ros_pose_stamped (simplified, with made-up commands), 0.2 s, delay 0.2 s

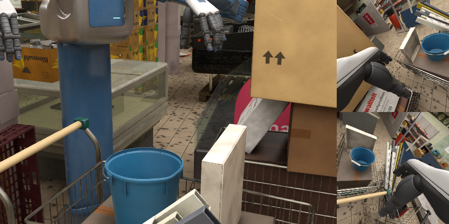R 581 -539 1359, 0 0 -100, 100 0 0, 136, tips 21 -15 175, 30 148 177, 6 149 178, -18 150 173, -40 147 146. L 682 132 1348, 0 0 -100, -100 0 0, 136, tips 40 6 178, 30 -153 175, 6 -153 178, -18 -151 172, -40 -147 146. Camera 1947 -837 1569, -80 53 -30, 55 84 1
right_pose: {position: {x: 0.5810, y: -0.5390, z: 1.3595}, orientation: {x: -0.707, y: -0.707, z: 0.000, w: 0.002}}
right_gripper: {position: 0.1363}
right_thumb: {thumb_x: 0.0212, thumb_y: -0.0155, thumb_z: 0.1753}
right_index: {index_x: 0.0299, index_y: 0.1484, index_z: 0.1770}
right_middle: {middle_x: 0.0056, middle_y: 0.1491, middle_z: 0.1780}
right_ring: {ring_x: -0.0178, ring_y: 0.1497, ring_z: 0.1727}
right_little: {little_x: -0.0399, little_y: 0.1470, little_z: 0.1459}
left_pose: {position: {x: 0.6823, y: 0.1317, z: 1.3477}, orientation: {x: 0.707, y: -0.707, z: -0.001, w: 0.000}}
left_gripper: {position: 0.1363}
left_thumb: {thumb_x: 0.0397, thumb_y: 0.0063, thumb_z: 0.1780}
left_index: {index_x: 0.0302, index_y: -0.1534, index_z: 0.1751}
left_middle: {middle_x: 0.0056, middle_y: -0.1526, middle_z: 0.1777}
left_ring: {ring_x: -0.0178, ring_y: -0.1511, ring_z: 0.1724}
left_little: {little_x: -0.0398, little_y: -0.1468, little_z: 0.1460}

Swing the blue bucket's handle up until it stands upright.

right_pose: {position: {x: 0.5810, y: -0.5392, z: 1.3596}, orientation: {x: -0.708, y: -0.707, z: 0.000, w: 0.001}}
left_pose: {position: {x: 0.6823, y: 0.1312, z: 1.3477}, orientation: {x: 0.707, y: -0.707, z: 0.000, w: 0.000}}
left_gripper: {position: 0.0383}
left_thumb: {thumb_x: 0.0801, thumb_y: -0.1471, thumb_z: 0.1063}
left_index: {index_x: 0.0377, index_y: -0.2000, index_z: 0.1422}
left_middle: {middle_x: 0.0065, middle_y: -0.2087, middle_z: 0.1532}
left_ring: {ring_x: -0.0240, ring_y: -0.1979, ring_z: 0.1461}
left_little: {little_x: -0.0561, little_y: -0.1727, little_z: 0.1233}
